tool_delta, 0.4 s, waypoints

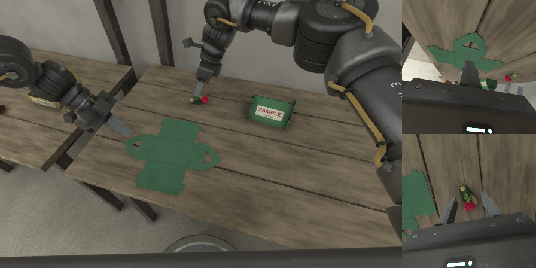R -8 430 539, -29 95 7, 21 0 98, 54. L -221 431 331, 64 76 -14, 22 0 98, 0. Base. Head -1 53. Camera 495, 0 80 60, 100 0 0

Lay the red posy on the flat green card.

R489492537507499479500 L500500500500500500501 B500500500
